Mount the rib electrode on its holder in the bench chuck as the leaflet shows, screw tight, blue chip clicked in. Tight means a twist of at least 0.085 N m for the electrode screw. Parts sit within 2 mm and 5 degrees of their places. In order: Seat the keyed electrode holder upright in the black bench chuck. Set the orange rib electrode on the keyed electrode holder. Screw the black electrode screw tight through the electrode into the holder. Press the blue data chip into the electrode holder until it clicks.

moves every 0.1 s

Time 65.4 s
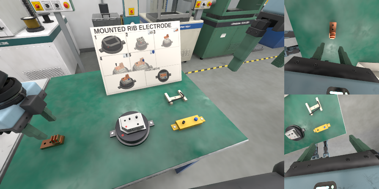C546 R566535308500600500599500517110e627516276 L429575286501600500484500599046e367525240 E492546

L481516496500487501500
L488518498500492501500
L494518499
L498516500500499500500
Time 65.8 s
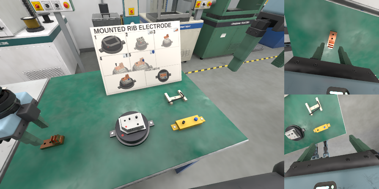C546 R566536308500600500599500517110e627516276 L423582284500600500471500596046e363529235 E492546

L499510500
hold
L500501500
hold
hold
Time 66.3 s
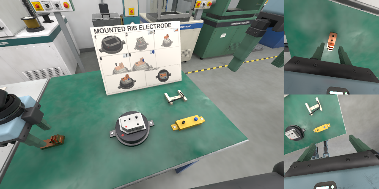C546 R566536308500600500599500517110e627516276 L423585284500600500471500596046e363530235 E492546

hold
L500510500e500500500
L500521499e500504501
L500526499e500508502
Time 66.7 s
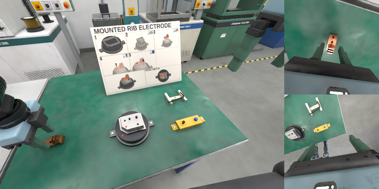C546 R566536308500600500599500517110e627516276 L423591284501600500471500596046e363531235 E492546

L500524500e500507502
L500518500e500507502
L500509500
L500504500
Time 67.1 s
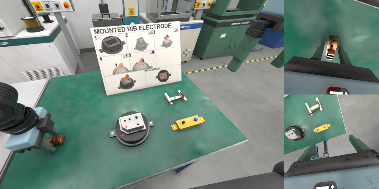C546 R566536308500600500599500517110e627516276 L423597284501600500471500596046e363534236 E492546

hold
hold
L500499500500500501460
L500499500500500501460
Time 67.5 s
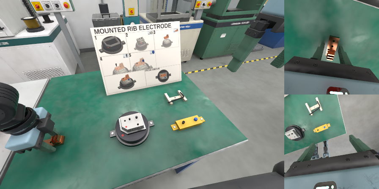C546 R566536308500600500599500517110e627516276 L423597284500600500471500596038e363534236 E492546

L500500500500500500460
L500500500500500500469
hold
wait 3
L500492500
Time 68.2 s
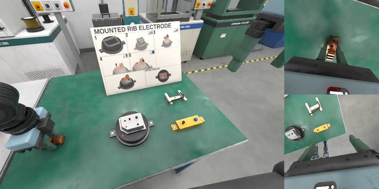C546 R566536308500600500599500517110e627516276 L423597284500600500471500596028e363534236 E492546

L500481500
L501468500
L504460501500500499500
L517461504e509479512
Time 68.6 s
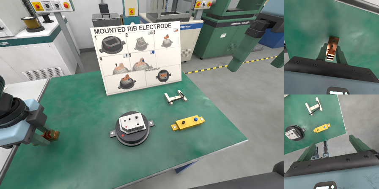C546 R566536308500600500599500517110e627516276 L424586284500600500471500596028e363531235 E492546

L532468508
L543479511
L549487512
L551493511e533485541
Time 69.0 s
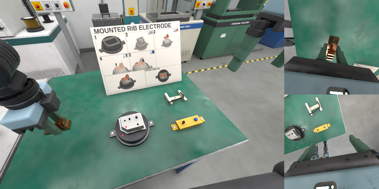C546 R566536308500600500599500517110e627516276 L440576288500600500471500596028e373522250 E492546

L551496511e536485538
L551496511e538486535
L550495512e540490533
L551495512e542490530
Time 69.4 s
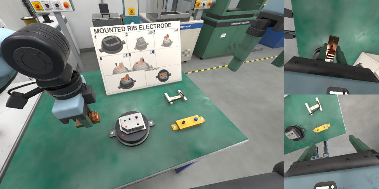C546 R566535308500600500599500517110e627516276 L462574293500600500471500596028e389516266 E492546

L550496511e543493527
L549496511e545494524
L546497510e540496519
L538501508e535499515
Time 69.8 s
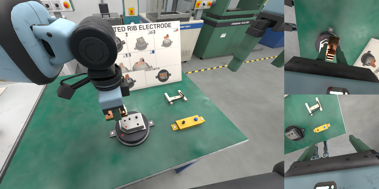C546 R566536308500600500599500517110e627516276 L482573298500600500471500596028e408513277 E492546

L528506506e527502511
L515510504
L507512502
L502508500
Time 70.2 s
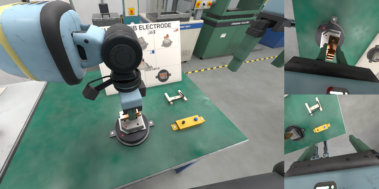C546 R566536308500600500599500517110e627516276 L491577300500600500471500596028e416515281 E492546

L500503500
L500500500
hold
hold
L500500500
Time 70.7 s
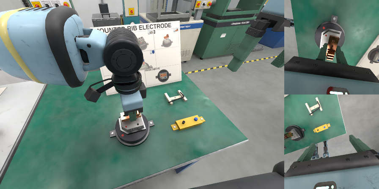C546 R566536308500600500599500517110e627516276 L491578300500600500471500596028e416516281 E492546

L499502499
L499503499
L499504499
L499504500500500499500
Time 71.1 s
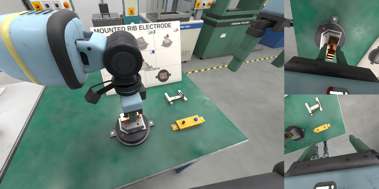C546 R566536308500600500599500517110e627516276 L491579300500600500471500596028e416516281 E492546

L500504500
L500503500
L500504500
L500504500
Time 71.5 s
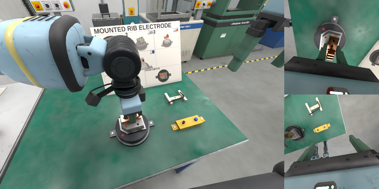C546 R566536308500600500599500517110e627516276 L490581300501600500471500596028e415518281 E492546

L500504500
L500503500
hold
hold
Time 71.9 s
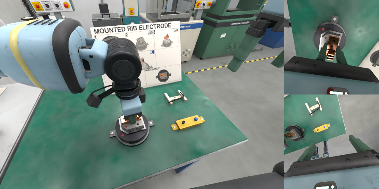C546 R566536308500600500599500517110e627516276 L490582300500600500471500596028e415518281 E492546

L500499500500500500500
hold
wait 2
L500500500500500500512
hold
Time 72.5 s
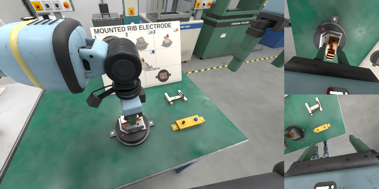C546 R566536308500600500599500517110e627516276 L490582300500600500471500596040e416518281 E492546

hold
hold
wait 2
R495509499500496500460 L500491500
R489520498500491500460 L499480500
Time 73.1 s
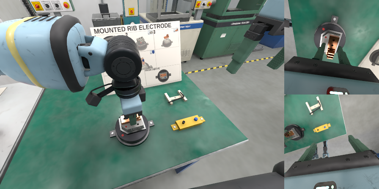C546 R564538308500600500598500521098e627517276 L491579300500600500471500596040e416518281 E492546

R482532497500486500460 L496467499
R477539496500482500460 L489462498
R473545495500479500460e494511512 L472471494e474486484
R472548495500478500465e492511513 L456486490e459493479
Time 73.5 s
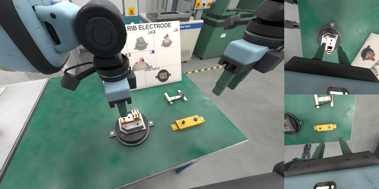C546 R554556306500600500588500547040e625521280 L482566298500600500471500596040e410512277 E491546

R471549495500478500500e489513516 L446495488e450501475
R472547495500478500500 L445497488e450505472
R476543495500481500500 L446498488e453506469
R482537496500486501500 L446498488
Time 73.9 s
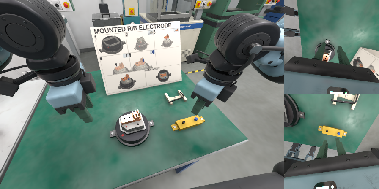C546 R543575303501600499571500571027e619527288 L459565293501600501471500596040e389513265 E492546

R488530498500491501500 L446498488
R492524499500494501500 L446498489
R496520499500496500500 L446498489e465512459
R498517499 L446498488e470512458
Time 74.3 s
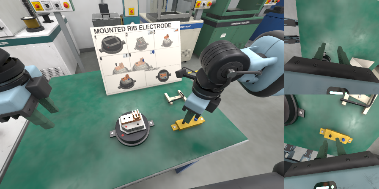C546 R540586303500600499564501576027e617532291 L436564287501600501471500596040e373519248 E492546

R499510500 L450498488e474514460
R500504500 L455498490e481513466
L465499493e487509473
L476499495
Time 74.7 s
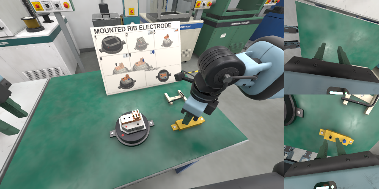C546 R540587303500600499565501576027e617533291 L419564283501600500471500596040e364524232 E492546

L488499498
hold
hold
hold
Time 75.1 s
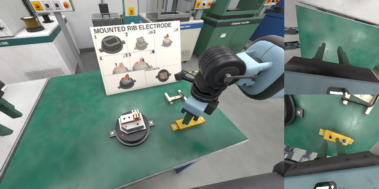C546 R540587303500600499565501576027e617533291 L417563283501600500471500596040e363525230 E492546

R497506501
R495511502
R495513501
R498511500
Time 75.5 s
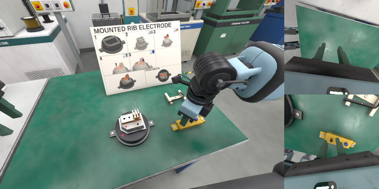C546 R539592303500600499565501576027e616535292 L417563283500600500471500596040e363525230 E492546

R499508500
R500505500
hold
R500501500
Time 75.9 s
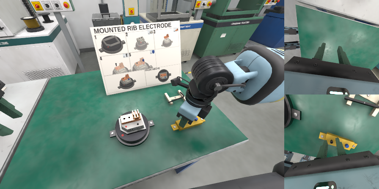C546 R539593303500600499565501576027e615536293 L417563283500600500471500596040e363525230 E492546

R500500500501500500473
hold
R500500500
hold
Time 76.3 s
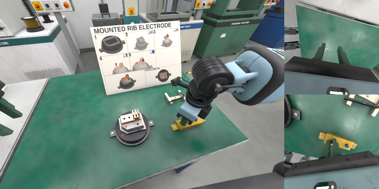C546 R539593303500600500565500576009e615536293 L417563283500600500471500596040e363525230 E492546

hold
hold
R500492500
R500482500e500488499
R500471500e501484497
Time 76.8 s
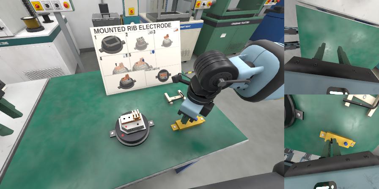C546 R539589303500600500565500576009e615535292 L417563283500600500471500596040e363525230 E492546

R498464500499499500500e499483499
R489460499499496500500e488479505
R478458498500493500500
R463469497500489500500
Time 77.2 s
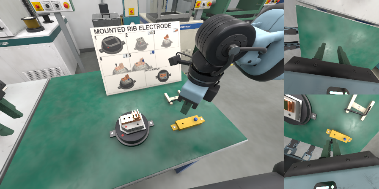C546 R532572303500600500559500581009e611526294 L417564283500600500471500596040e363525230 E492546

R452481496500486500500
R447490496500484500500e448487522
R446494496500483500500
R446496496500483500500
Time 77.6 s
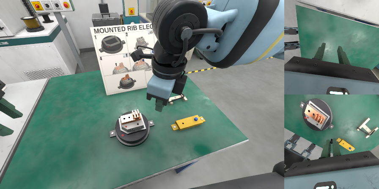C546 R510567300501600499538500593009e589520303 L417563283500600500471500596040e363525230 E492546

R446496496500483501500
R449497496500484501500e451495507
R455499496500486501500
R466505497501490501500
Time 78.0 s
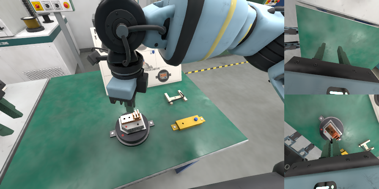C546 R489567298500600499516501599009e568519306 L417564283500600500471500596040e363525230 E492546

R478513498501493500500
R489517500
R496515500500499501500
R499509500
